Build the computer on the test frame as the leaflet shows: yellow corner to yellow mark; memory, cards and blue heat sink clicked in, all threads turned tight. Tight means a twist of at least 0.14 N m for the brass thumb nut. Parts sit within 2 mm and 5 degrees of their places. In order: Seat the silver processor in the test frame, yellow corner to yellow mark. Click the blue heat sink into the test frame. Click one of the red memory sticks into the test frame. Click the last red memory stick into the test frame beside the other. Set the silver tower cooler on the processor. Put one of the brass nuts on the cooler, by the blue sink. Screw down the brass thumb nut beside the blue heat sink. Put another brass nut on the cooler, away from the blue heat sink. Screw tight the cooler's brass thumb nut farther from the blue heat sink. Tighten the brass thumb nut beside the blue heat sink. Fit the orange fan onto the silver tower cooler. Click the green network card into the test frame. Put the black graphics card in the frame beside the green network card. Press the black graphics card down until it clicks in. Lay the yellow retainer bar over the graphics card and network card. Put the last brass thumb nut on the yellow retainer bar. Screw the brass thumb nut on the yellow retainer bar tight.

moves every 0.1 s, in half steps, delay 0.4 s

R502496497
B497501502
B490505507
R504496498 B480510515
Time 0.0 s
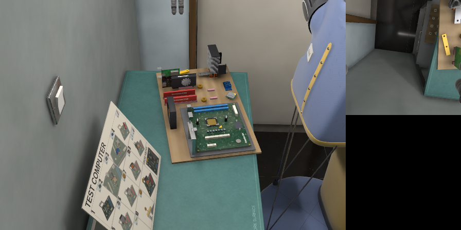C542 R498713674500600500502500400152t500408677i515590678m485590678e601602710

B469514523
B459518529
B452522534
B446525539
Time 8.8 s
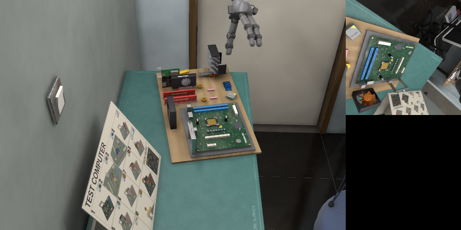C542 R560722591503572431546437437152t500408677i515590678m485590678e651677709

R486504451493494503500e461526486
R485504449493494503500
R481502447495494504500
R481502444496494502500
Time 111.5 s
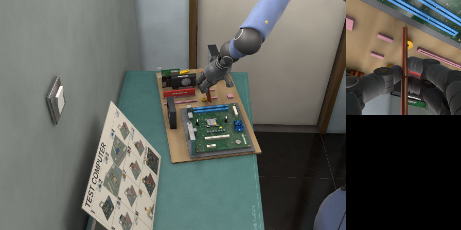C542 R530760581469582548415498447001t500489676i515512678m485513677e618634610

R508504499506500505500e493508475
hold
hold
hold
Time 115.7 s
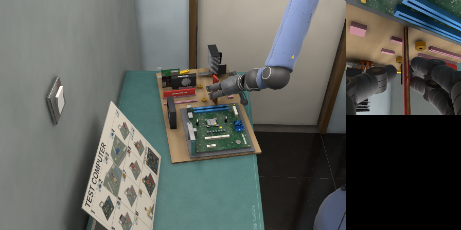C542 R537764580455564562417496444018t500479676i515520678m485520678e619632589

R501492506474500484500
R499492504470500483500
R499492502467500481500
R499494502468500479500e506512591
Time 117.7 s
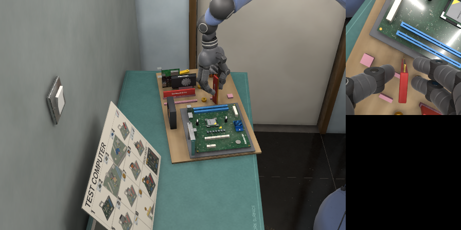C542 R535762582516596476415501447024t500476676i515522678m485522678e618658660

R499502504468500482500
R498502503468500482500
R499500504471500482500
R499500502473500483500
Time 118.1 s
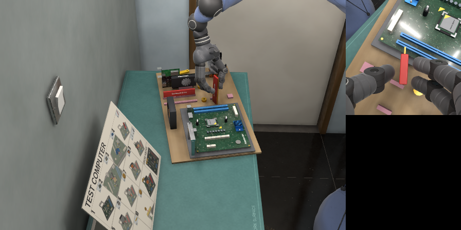C542 R535762583526587458415501448024t500476676i515522678m485522678e617665665

R500500500476502485500
R500500500479502488500
R501500498486500492500
R502498497491500496500
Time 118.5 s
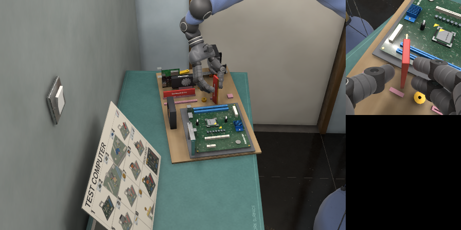C542 R534762584538569439415501447024t500476676i515522678m485522678e613679670

R502498497495500496500
R503498500
hold
hold
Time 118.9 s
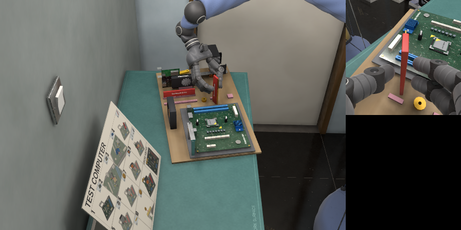C542 R534763584543558431415500448024t500476676i515522678m485522678e612684672

R504498498492500497500t500504500i500496500m500497500
R504498498483500493500t500503499i500498499m500498499
R502500501477500488500t500509497i500493498m500493498
R502500501476500485500t500501500i500499500m500500501
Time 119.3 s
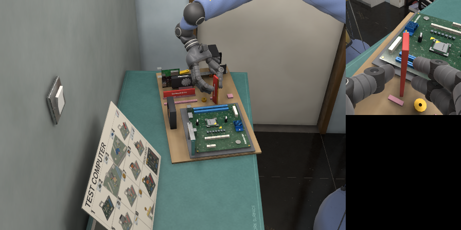C542 R534763584544556429415500448024t500476676i515522678m485522678e612686672

R503500500476500485500t500507498i500495499m500495499
R502500497478500486500t500498502i500500501m500500501
R502500497484500491500t500504499i500497499m500496499
R502500497489500495500t500497502i500502501m500502501
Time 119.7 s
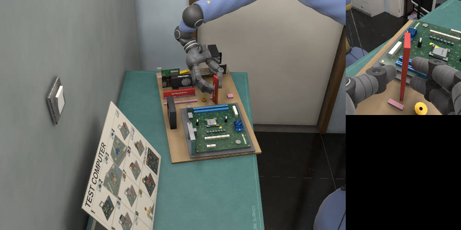C542 R534763584547544423415499448014t500482675i515518677m485518677e610694674

Rm500501501
hold
hold
Rt500499500
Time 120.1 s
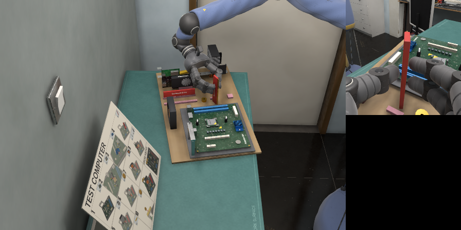C542 R534763584550529419415499447010t500484675i515516677m485517677e609702676

Rt500504500i500497501m500496500
Rt500505500i500496501m500495500
Rt500505500i500495500m500495500
Rt500505500i500494500m500495500
Rt500505500i500494500m500495500
Rt500501499i500499499m500499499
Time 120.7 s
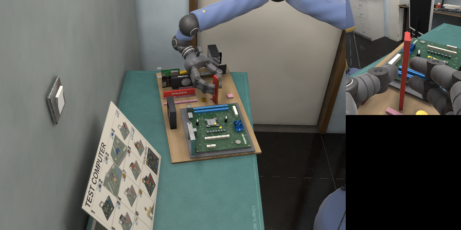C542 R534763584550527418415499448012t500483677i515517678m485517678e609703676

Rt500510495i500492496m500492496
Rt500520489i500485492m500485492
Rt500526485i500480490m500480490
Rt500525487
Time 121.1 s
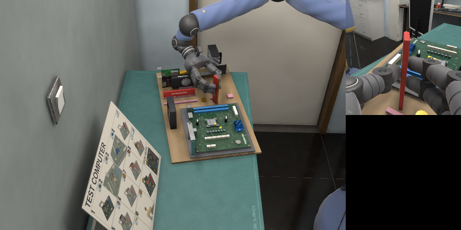C542 R534763584550528418415499447004t500487678i515513679m485513679e609703676

hold
hold
R501490498
R502482497503500500500
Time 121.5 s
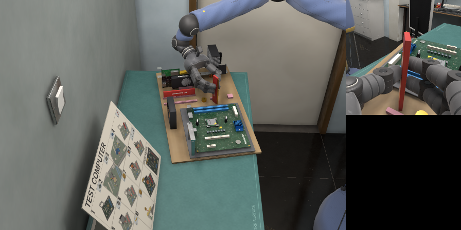C542 R534763584550528418415499447001t500489675i515512677m485512677e609703676

R505472494513500507500
R505468489526500516500
R507466487542500528500
R508476481556500535500
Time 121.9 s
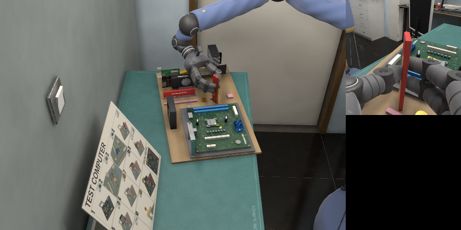C542 R534762584550528418415499448001t500489676i515512677m485512677e609702676

R507480480562494540500
R505484479562484540500e505368410
R504488478555470540500
R501494478546456538500
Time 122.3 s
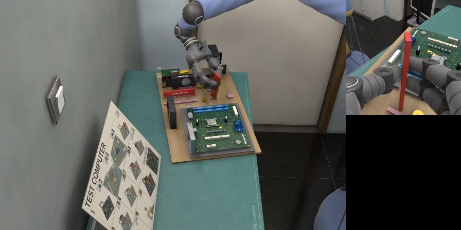C542 R535757582542557430415499448001t500489676i515512677m485512677e613684673

R500496480539444535500
R497498480530436534500
R497500480524432532500e503450421
R499502484517432532500e503474458
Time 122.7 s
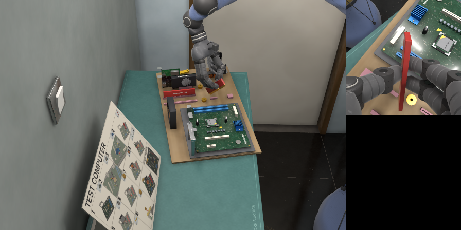C542 R535756579532586461424499435001t500489676i515512677m485512677e614663659

R499504484511432530500e507486487
R499502484506430526500e508494506
R499500484502428521500e504502515
R499500487500426517500e506502516
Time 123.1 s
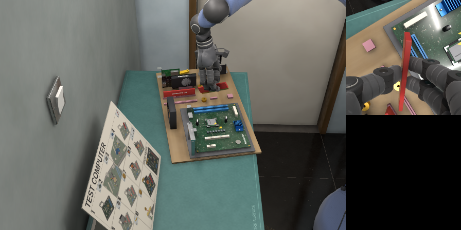C542 R534757576517598494467500405001t500489676i515512677m485512677e616644636

R499502492497426510500e499512522
R500500493498424506500
R497502493498424503500e491516513
R499498492499426502500e489518512
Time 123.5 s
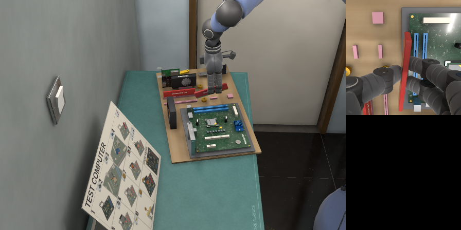C542 R533758574501600501520501402001t500489676i515512677m485512677e618643638

R499500494497426500500
R499500492497424500500e496506499
R499500492497424500500e492512501
R497500493499424502500
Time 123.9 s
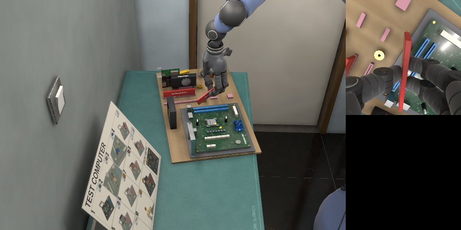C542 R532759573498600500564501423001t500489676i515512677m485512677e618644640

R496500495497424500500e490512500
R499498492497426500500e487516501
R497500493497426500500
R497500493497424500500e487512491
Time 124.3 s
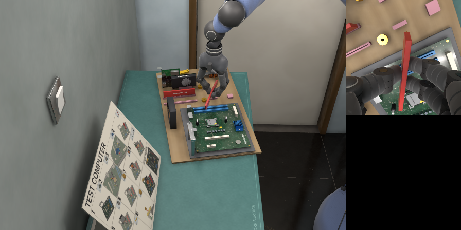C542 R531759572499600497597500476001t500489676i515512677m485512677e618645641

R499500492498424499500e485514487
R496502492498424499500
R496500492498424499500e486508482
R497498493498424499500e485508479
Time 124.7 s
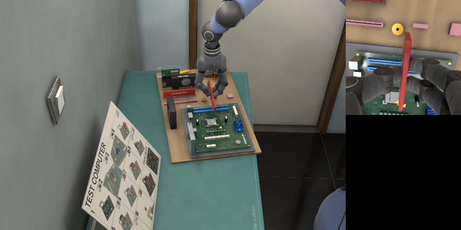C542 R531760570501600495595500531001t500489676i515512677m485512677e616646640

R496502495496426495500
R494502491497426490500
R493502490499426484500
R493504490502428480500
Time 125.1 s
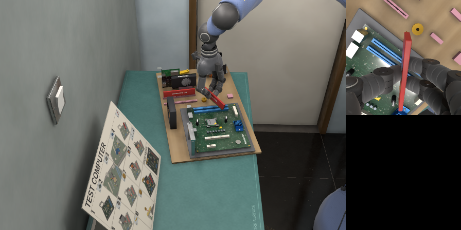C542 R530760569505600496569500572001t500489676i515512677m485512677e615647637

R494512491504436478500e468508373
R494518491505446479500e468522381
R497524493505464486500
R501526496504482495500
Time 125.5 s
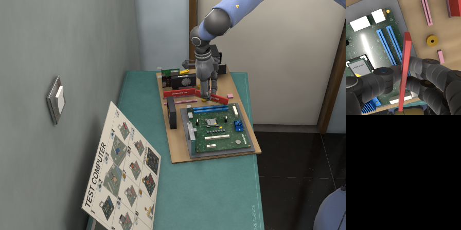C542 R528762568515599499521497598001t500489676i515512677m485512677e612645625

R503516500
hold
R502498497500500500500
hold
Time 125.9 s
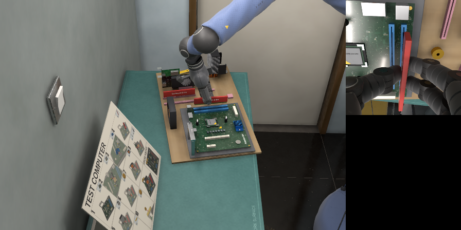C542 R527767567526596509487494599001t500489676i515512677m485512677e607647602

hold
R501500498
R502504497500498500500
R501506496
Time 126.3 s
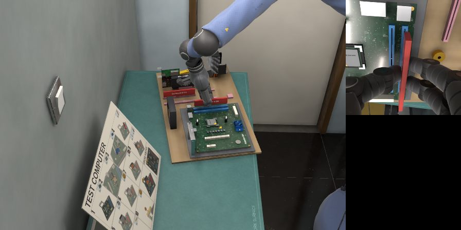C542 R527768567526596509486494599001t500489676i515512677m485512677e606648601

R502506497
R501504498
R501504498e486520502
R501506498e483526507
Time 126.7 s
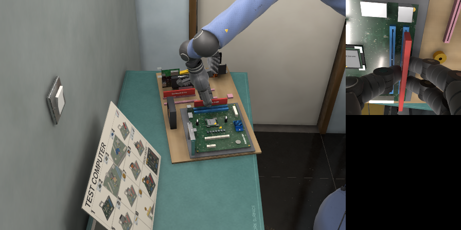C542 R527769567526596510485494599001t500489676i515512677m485512677e606648601

R501508498e484526508
R501508498e488520503
hold
hold
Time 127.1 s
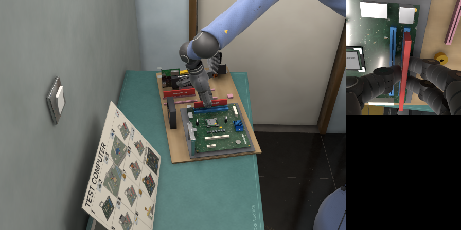C542 R527770567526596510485494599001t500489675i515512677m485512677e605649602

hold
R502508497t500527485i500477489m500477489
R504510498t500533480i500472485m500472486
R504512498t500534479i500471484
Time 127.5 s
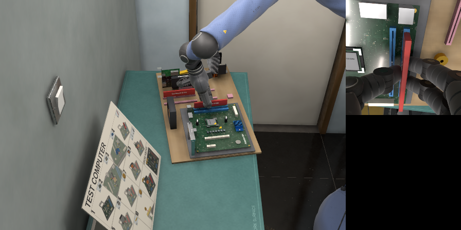C542 R527770567526596510485494599000t500489675i515512677m485512677e604651603

R504514498m500471485
R504518498
R507520497
R505518496
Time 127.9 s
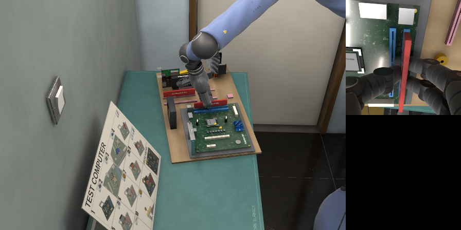C542 R527771567526596510485494599000t500489675i515512677m485512677e604652603

R504520498t500534479i500472486
hold
hold
R504510498
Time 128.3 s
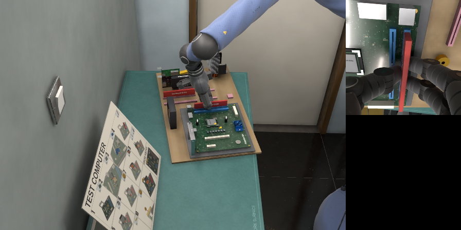C542 R527772567526596510485494599000t500490675i515512677m485512677e603652604

R501502498501500498500
R501500498
hold
hold
R503496500
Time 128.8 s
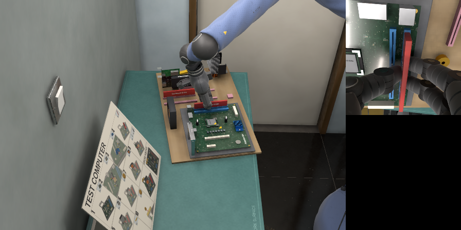C542 R527772567526596510485494599000t500489675i515512677m485512677e603652603

hold
hold
hold
Rt500522488i500482492m500482492
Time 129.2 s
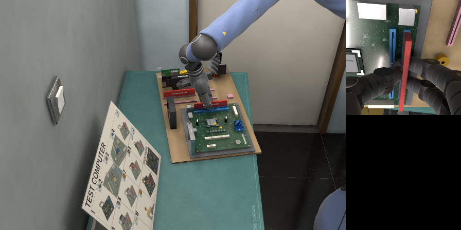C542 R527772567527596510485494599000t500489675i515512677m485512677e604652603

Rt500504498i500497499m500497499
Rt500499500i500501500m500501500
R502498497t500498500i500502500m500502500
Rt500497500i500503500m500503500
Rt500495500i500505500m500504500
Rt500493501i500505500m500505500
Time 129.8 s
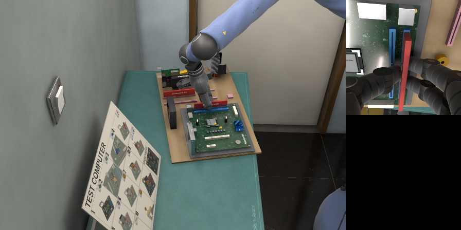C542 R527771567527596510485494599003t500487676i515513678m485513678e604652603

hold
hold
Rt500496501
Rt500496501
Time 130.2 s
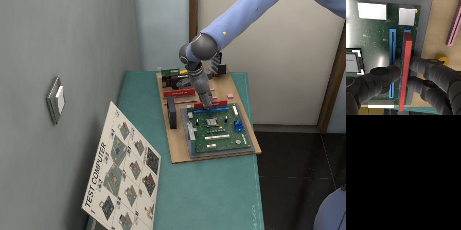C542 R527771567527596510485494599010t500484676i515517678m485516678e604652603

Rt500495501
Rt500495502
Rt500494502
hold
R502494497t500494502
R502484497t500493502
R501476498t500495502
R503474500t500501500
R503480500t500504499
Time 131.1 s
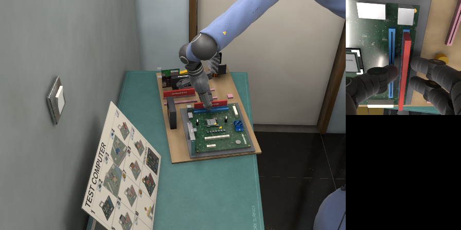C542 R527771567527596510485494599016t500481676i515519678m485520678e604652603

R501488498
R501494498
hold
hold
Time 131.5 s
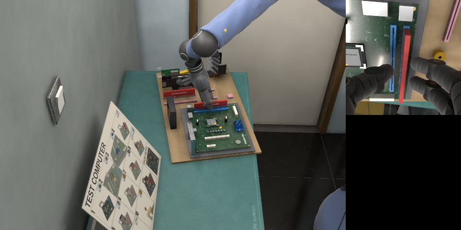C542 R527767567527596510485494599020t500477677i515519678m485520678e605649602

hold
R500482500496512509500t500497500i500503500m500503500
R498466503494528518500t500489500i500511500m500511500
R497456510495550521500t500481500i500519500m500519500
R494460508498568520500t500475500i500525500m500525500
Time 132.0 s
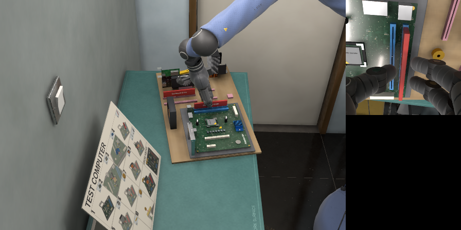C542 R527766567527596510485494599018t500479677i515519678m485520678e605649601

R491472509499578514500t500473500i500527500m500527500
R490482510501582508500t500473500i500528500m500528500
R489486512502584504500t500473500i500528500m500528500
R492486511503584502500t500473500i500528500m500528500e496524536
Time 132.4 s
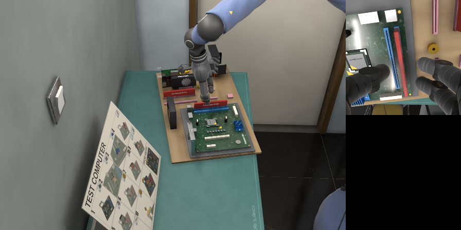C542 R526760568517599502512496599045t500465677i515532678m485532678e608648617

R492486511504584501500t500479499i500521499m500521499e503506520
R492484511504584501500e505500514
R492484511504584501500i500505500e507494510
R492488511504584501500i500502500m500502500e502504511
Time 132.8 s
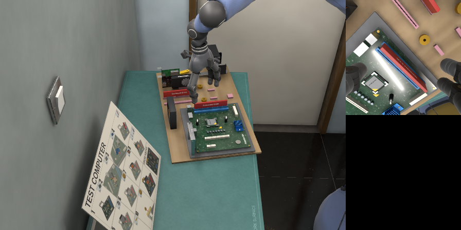C542 R523756571509599495573497569121t500427678i515571679m485571679e609653634

R491486513504584501500e500506510
R491488513506584499500e500502503
R490484510506584499500e498502499
R491484509506584499500e500496493
